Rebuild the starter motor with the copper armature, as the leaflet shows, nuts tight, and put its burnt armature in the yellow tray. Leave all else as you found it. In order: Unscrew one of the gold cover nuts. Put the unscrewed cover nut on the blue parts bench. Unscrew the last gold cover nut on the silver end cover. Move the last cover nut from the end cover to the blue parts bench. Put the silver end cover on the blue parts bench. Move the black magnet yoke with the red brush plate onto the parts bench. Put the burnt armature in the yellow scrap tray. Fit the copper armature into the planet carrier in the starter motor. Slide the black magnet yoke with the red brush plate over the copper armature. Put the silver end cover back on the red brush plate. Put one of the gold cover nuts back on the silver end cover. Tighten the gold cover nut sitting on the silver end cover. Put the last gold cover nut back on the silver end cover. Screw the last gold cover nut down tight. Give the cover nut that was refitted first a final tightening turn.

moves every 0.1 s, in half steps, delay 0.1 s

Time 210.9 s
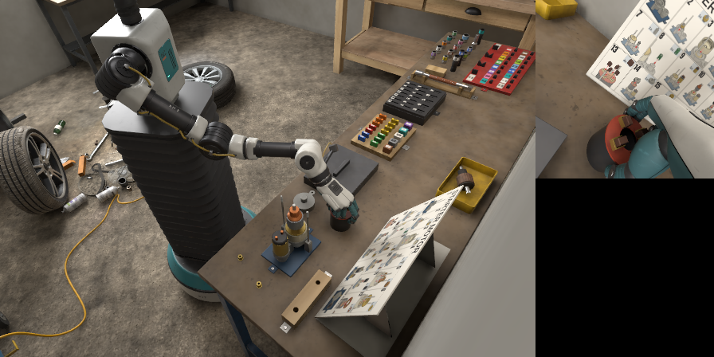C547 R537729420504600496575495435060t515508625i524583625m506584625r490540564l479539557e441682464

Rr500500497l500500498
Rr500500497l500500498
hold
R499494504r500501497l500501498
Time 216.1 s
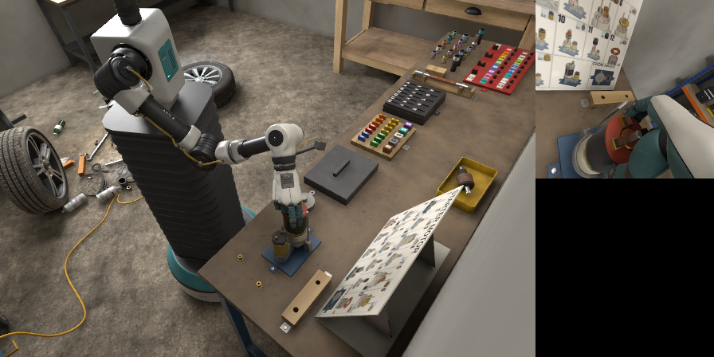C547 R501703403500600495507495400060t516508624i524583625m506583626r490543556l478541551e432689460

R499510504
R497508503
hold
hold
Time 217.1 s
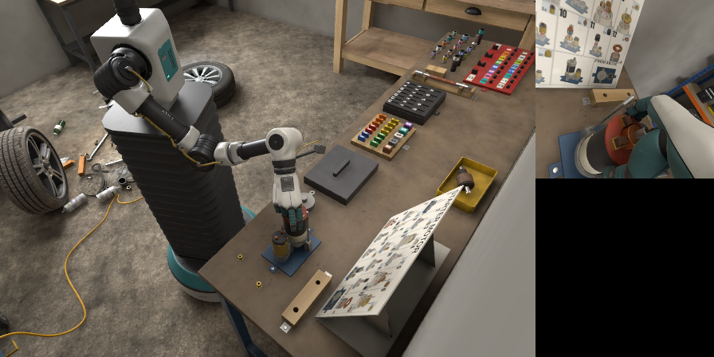C547 R501706403500600495507495400066t516505625i524586625m506586626r490543556l478541551e431690460

Rt500486499i500518499m500517499r500499504l500499503
Rt499492499i500510499m500511499r500498507l501498506
Rt499499500l500499503
Rr500500504l500500503
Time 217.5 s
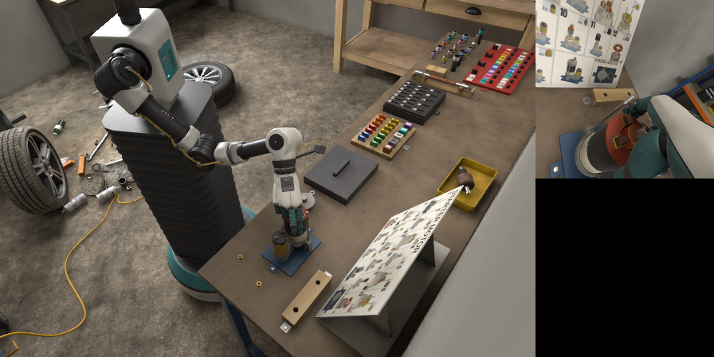C547 R501706403500600495507495400096t515491624i524602625m506602625r490541562l478540556e431690460

Rr500500502l500500502
Rr500500502
Rl501500501
R499494502m500499500r500500501l501500501
hold
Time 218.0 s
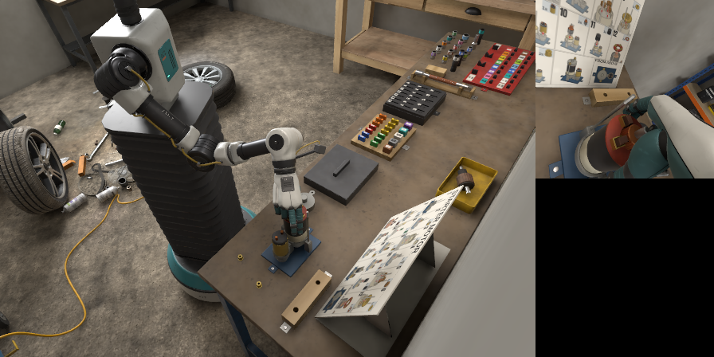C547 R501706403500600495507495400095t515492624i524602625m506602625r490541565l478540558e431690460

hold
R497494503
R497482503
R497468503
R499448502
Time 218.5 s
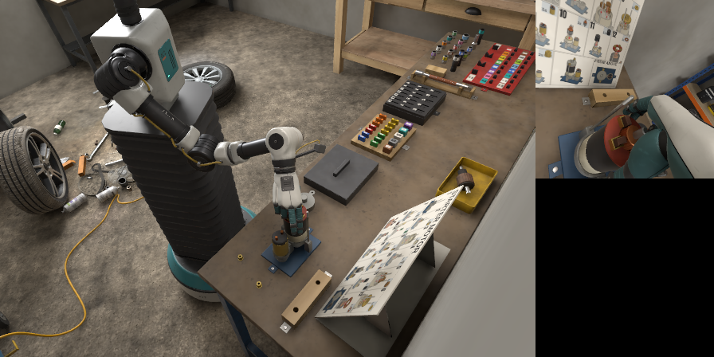C547 R501705403500600495507495400094t515492624i524602625m506601625r490541566l479539559e431690460

R499434502
R499420502
R502420507500496500500
R521432526500482500500
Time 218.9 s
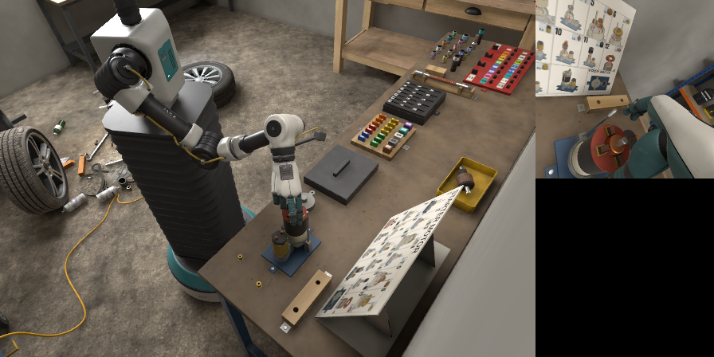C547 R501693403500600495507495400094t515492624i524602625m506601625r490541566l479539559e436686458

R540450550500464500500
R555472572502446501500
R558488588503436499500
R538504593503432499500
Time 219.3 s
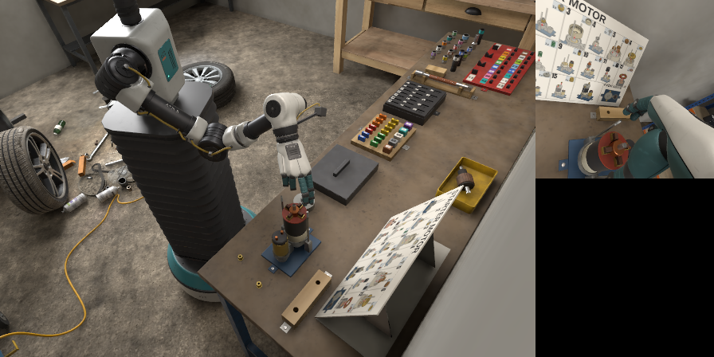C547 R508682412500600496531496405094t515492624i524602625m506601625r490541566l479540559e442682464

R512520589502432501500
R495552570502432501500
R486580552502432501500
R486598540502432501500
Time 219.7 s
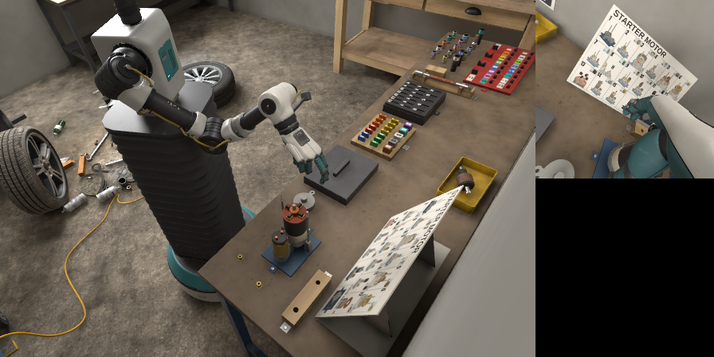C547 R513687430502600498573497431094t515492624i524602625m506601625r490541566l479540559e437687474

R488604534502434501500
R489608532501436503500
R491606531501436503500
R493590527500446500500
